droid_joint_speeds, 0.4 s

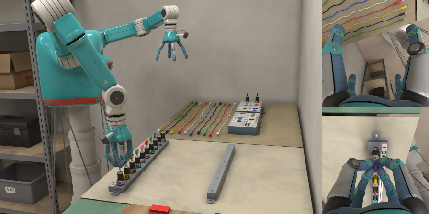R joints 15 121 -71 122 95 -30 -99, 171 -569 89, -1 0 -100, -32 95 0, 7, tips 0 -10 122, 10 0 122, 0 10 122, -10 0 122. L joints 94 41 -64 90 -80 101 -19, 458 108 342, 0 0 -100, 0 -100 0, 126, tips 0 73 123, 73 0 123, 0 -73 123, -73 0 123. Torso joints 517. Base. Camera 185 -1582 498, 12 97 -23, 99 -13 -5

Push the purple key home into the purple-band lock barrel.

[-0.05, -0.15, -0.01, -0.08, -0.17, 0.03, 0.12, 1.00, 0.000, 0.000, 0.000, 0.000, 0.000, 0.000, 0.000, 0.000, 0.000, 0.000, 0.000, 0.000, 0.00, -0.01, 0.00, -0.01, 0.00, 0.00, 0.00, 0.00, 0.000, 0.000, 0.000, 0.000, 0.000, 0.000, 0.000, 0.000, 0.000, 0.000, 0.000, 0.000, 0.000, 0.000, 0.000, 0.000]
